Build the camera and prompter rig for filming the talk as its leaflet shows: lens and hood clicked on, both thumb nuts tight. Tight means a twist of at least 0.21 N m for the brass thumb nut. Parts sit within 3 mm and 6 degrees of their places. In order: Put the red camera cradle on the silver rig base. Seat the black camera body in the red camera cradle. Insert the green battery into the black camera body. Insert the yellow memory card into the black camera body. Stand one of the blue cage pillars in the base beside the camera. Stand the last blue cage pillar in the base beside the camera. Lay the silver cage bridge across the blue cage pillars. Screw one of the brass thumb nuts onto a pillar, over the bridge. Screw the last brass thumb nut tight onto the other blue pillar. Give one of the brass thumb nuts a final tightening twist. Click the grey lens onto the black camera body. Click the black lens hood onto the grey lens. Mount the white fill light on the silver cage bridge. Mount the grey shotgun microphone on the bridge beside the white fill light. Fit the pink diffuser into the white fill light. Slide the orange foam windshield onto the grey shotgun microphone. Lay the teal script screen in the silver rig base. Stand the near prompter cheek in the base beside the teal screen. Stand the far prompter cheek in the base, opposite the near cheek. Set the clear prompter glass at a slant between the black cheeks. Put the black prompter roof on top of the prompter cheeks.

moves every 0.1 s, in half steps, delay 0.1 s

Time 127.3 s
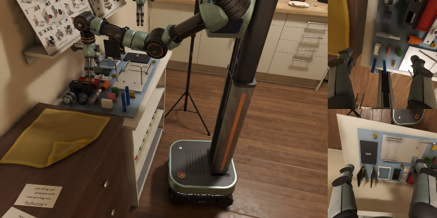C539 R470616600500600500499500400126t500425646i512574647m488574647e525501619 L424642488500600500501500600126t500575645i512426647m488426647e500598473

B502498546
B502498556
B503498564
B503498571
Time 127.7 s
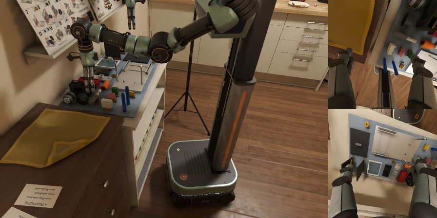C539 R454616581500600500516500401126t500425646i512574647m488574647e504501608 L428642463500600500484500599126t500575645i512426647m488426647e506598460

B503498575
B503498577
B503498579
B503498577
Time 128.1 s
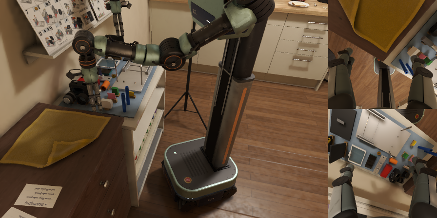C539 R441616556500600500536500407126t500425646i512574647m488574647e487501595 L438642434500600500464500593126t500575645i512426647m488426647e514598450

B503498574
B503498571
B503498563
B502498553
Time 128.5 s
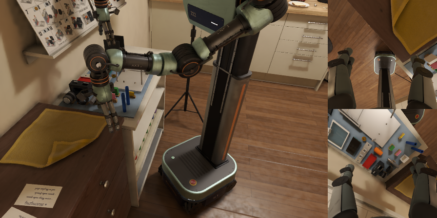C539 R432616523500600500557500418126t500425646i512574647m488574647e465501568 L458642404500600500443500582126t500575645i512426647m488426647e530598436

B502499543
B501499534
R503496502 B501499522
hold
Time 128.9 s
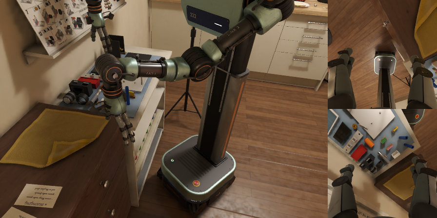C539 R430616509500600500565500424126t500425646i512574647m488574647e459501559 L468642393500600500435500576126t500575645i512426647m488426647e536598432

hold
L502498501
hold
hold
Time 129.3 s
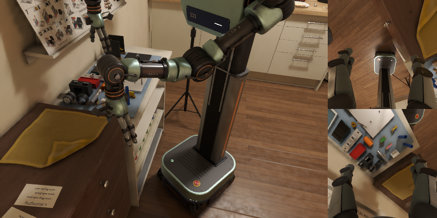C539 R430616508500600500565500424126t500425646i512574647m488574647e458501557 L468642393500600500435500576126t500575645i512426647m488426647e537598432

hold
R504494500 L503496499
R503484502e498488495 L503484502e499484497
R503470502e497472494 L503470502e499468497
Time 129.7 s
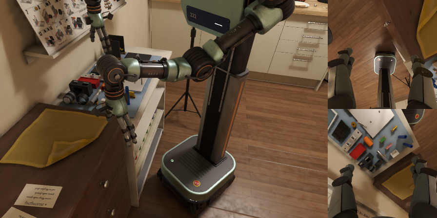C539 R430616508500600500565500424126t500425646i512574647m488574647e459501557 L468642392500600500435500576126t500575645i512426647m488426647e537598432

R503456502e499458493 L503456502e499456497
R504448500e502454497 L504448500e497452496
R504444500e504454497 L504444500e496452495
R504450500e500456496 L503452499e497454496
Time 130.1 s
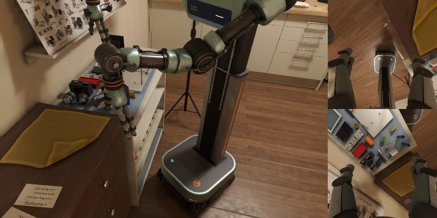C539 R430606508500600500565500424126t500425646i512574647m488574647e459493558 L468632393500600500435500576126t500575645i512426647m488426647e536591432

R504458500e498458492 L503458499e497456496
R502462501e498460492 L504460500e500456496
R502460501e497460494 L504460500e499456497
R504456500e498458495 L504458500e499456497
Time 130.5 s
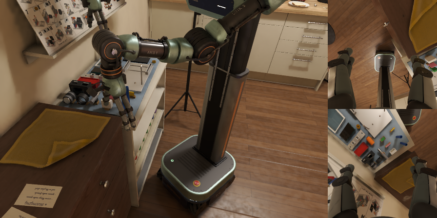C539 R430596508500600500565500424126t500425646i512574647m488574647e459482558 L468622393500600500435500576126t500575645i512426647m488426647e536579432

R504454500e498458495 L504456500e497456496
R504458500e498460492 L504460500e497456496
R504472500e493464487 L504472500e500458496
R503486502e492480489 L504486500e500474496
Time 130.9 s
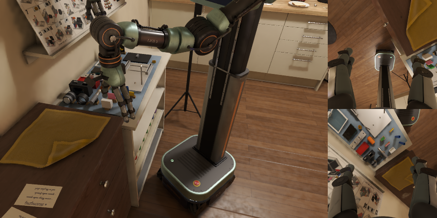C539 R430588508500600500565500424126t500425646i512574647m488574647e459475558 L468615393500600500435500576126t500575645i512426647m488426647e536573432

L503496499
hold
hold
hold
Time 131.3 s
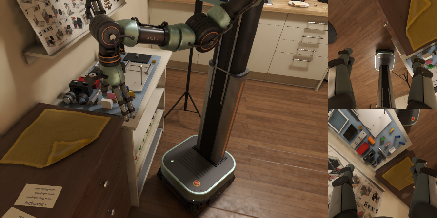C539 R430588508500600500565500424126t500425646i512574647m488574647e458473557 L468614393500600500435500576126t500575645i512426647m488426647e537570432

hold
R506498501
R505500503
R505504507500502500500
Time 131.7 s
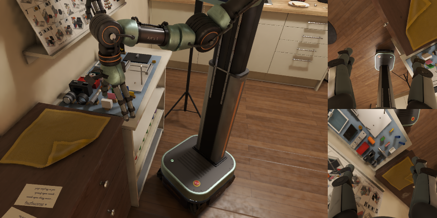C539 R430588508500600500565500424126t500425646i512574647m488574647e458473557 L468614393500600500435500576126t500575645i512426647m488426647e537570432

R504510514
R504514518500502500500
R504518521501502498500
R508522523501504498500
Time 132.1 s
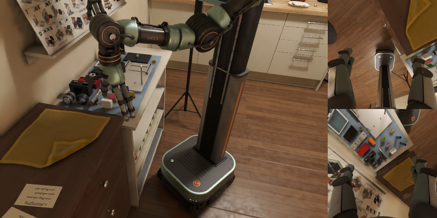C539 R430591511501600500564499423126t500425646i512574647m488574647e457476561 L468614393500600500435500576126t500575645i512426647m488426647e537570432

R507526525500506500500
R508530527497506501500
R508534530499506502500
R510536531499508502500
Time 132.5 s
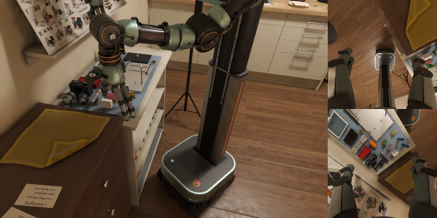C539 R431597516501600499561498421126t500425646i512574647m488574647e455484569 L468614393500600500435500576126t500575645i512426647m488426647e537570432

R511540529499508502500
R512542527498510503500
R515544527498510503500
R516548525495512504500
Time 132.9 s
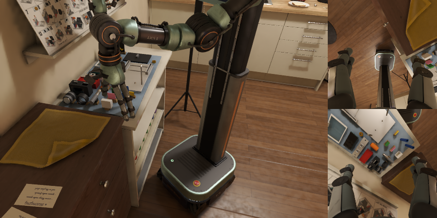C539 R432607522500600498556498417126t500425646i512574647m488574647e455496580 L468614393500600500435500576126t500575645i512426647m488426647e537570432

R517548523494514506500
R516546520495514509500
R517546519495516509500
R519546515495518509500e530576540
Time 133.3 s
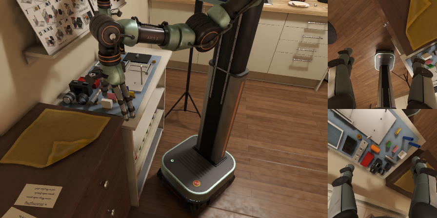C539 R434618526495600494547497412126t500425646i512574647m488574647e458513592 L468614393500600500435500576126t500575645i512426647m488426647e537570432

R519542511494520510500e537580539
R518540508493520512500e542578535
R518536508493522512500e547576531
R519534506491524511500
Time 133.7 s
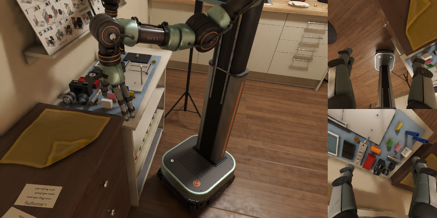C539 R438629528485598490532495405126t500425646i512574647m488574647e469534601 L468614393500600500435500576126t500575645i512426647m488426647e537570432

R519530504491522511500
R517526503493522512500
R516522500494524510500
R516520500494524510500
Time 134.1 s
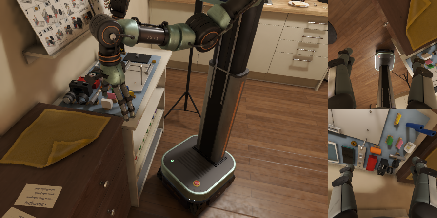C539 R441635529475596488515492402126t500425646i512574647m488574647e480549605 L468614393500600500435500576126t500575645i512426647m488426647e537570432

R513516501494524510500
R512512502494522510500
R512510500495520509500
R512508500495518509500
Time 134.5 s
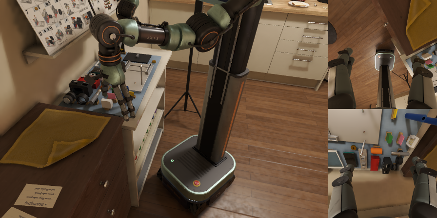C539 R443639529467594489499488401126t500425646i512574647m488574647e491560606 L468614393500600500435500576126t500575645i512426647m488426647e537570432

R511506501496516507500
R510504503497514505500
R508502502497510505500
R506500501498508503500
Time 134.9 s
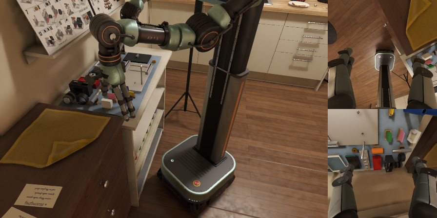C539 R444640529462592490490485402126t500425646i512574647m488574647e497565605 L468614393500600500435500576126t500575645i512426647m488426647e537570432

R504500500499506502500
hold
hold
hold
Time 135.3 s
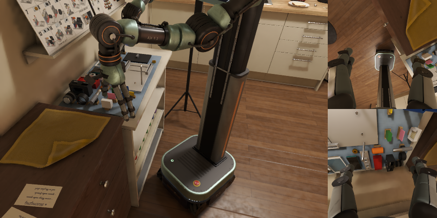C539 R444640529461592490488484402126t500425646i512574647m488574647e499566605 L468614393500600500435500576126t500575645i512426647m488426647e537570432

hold
hold
R504494500
hold
R504496500
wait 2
R490510501t500505500i500495500m500495500 L520508493t500495500i500505500m500505500
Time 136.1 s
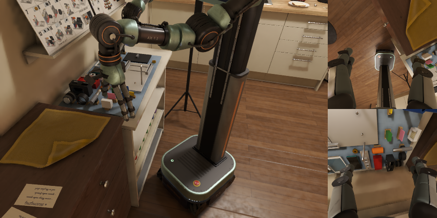C539 R444640529461592490488484402126t500425646i512574647m488574647e499566605 L468614393500600500435500576126t500575645i512426647m488426647e537570432

R473524503t500512500i500488500m500488500 L537518487t500488500i500512500m500512500
R455538507499500502500i500489500m500489500 L561532481t500488500i500512500m500512500
R440550510t500510499i500490499m500490499 L578540480t500490500i500510500m500510500
R432558510t500507500i500489500m500489500 L592546483t500499501i500502501m500502501
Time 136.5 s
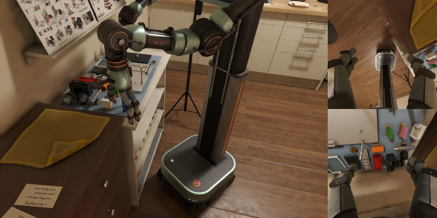C539 R438645530461591490488484402111t500435646i512563647m488563647e500570602 L475618390500600500435500576111t500565646i512437647m488437647e541575432

R428562510t500506500i500489500m500489500 L596546488t500487503i500511502m500511502
R425564511t500506500i500488500m500488500 L602546498t500501499i500502499m500502499
R425562511t500506500i500489500m500489500 L602540507t500500499i500501499m500501499
R423562514t500507500i500489500m500489500 L602538518t500501499i500500499m500500499
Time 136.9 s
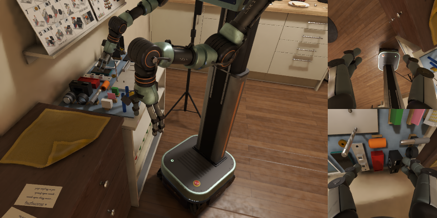C539 R422659532461591490488484402090t500443646i512551647m488551647e499581591 L495628388500600500435500576094t500556648i512445648m488445648e556589436

R424558517t500508500i500495500m500495500 L601532525t500482501i500513501m500513501
R430552518t500509500i500496500m500496500 L599528533t500499499i500499500m500499500
R437544518t500509500 L600524538
R455530514t500501500i500496500m500496500 L597518543i500492499m500492499
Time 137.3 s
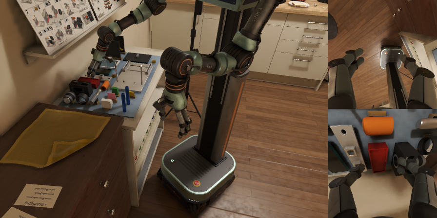C539 R405672535461591490488484402072t500452646i512542647m488542647e492588578 L517636393500600500435500576083t500550647i512450648m488450648e575598444

R472518509t500512498i500486498m500486498 L599514544
R488506505t500502500i500498500m500498500 L597508548t500502500
Rt500502500i500503500m500503500 L598502550
L595494551
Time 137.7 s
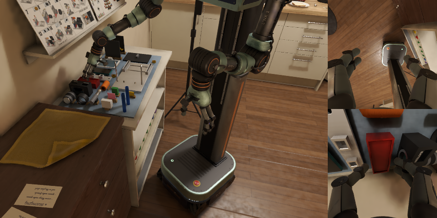C539 R398678537460591490488484402054t500462645i512533646m488533646e487589571 L537639403500600500435500576099t500559646i512442647m488442647e595602454

Rt500499500 L595488551
L588482547
L577480543
L558482532
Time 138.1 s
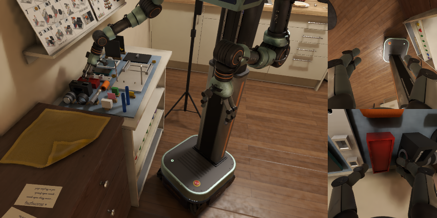C539 R398677538460591490488484402063t500459646i512539646m488539646e487589571 L557636414500600499435500576100t500560646i512442647m488442647e617599462

L537486521
L517492510
hold
hold
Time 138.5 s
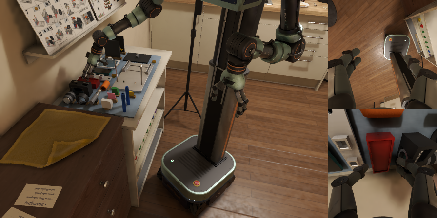C539 R398677537460591490488484402063t500459646i512539646m488539646e487589571 L566633419500600500435500576100t500560646i512442647m488442647e628595464

hold
L504500500
hold
hold
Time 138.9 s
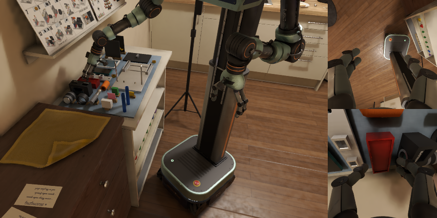C539 R398677537460591490488484402063t500459646i512539646m488539646e487589571 L566634419500600500435500576100t500560646i512442647m488442647e628595463

L504498500
hold
hold
R500512500
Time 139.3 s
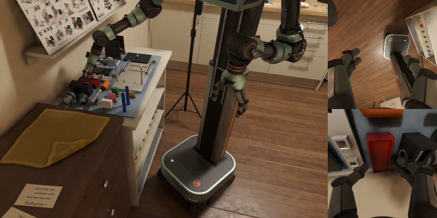C539 R398677537460591490488484402063t500459646i512539646m488539646e487589571 L566633419500600500435500576100t500560646i512442647m488442647e629595463

R496528500500498500500
R494534499
R494532499t500504500i500496500m500496500
R496528500t500505500i500495500m500495500
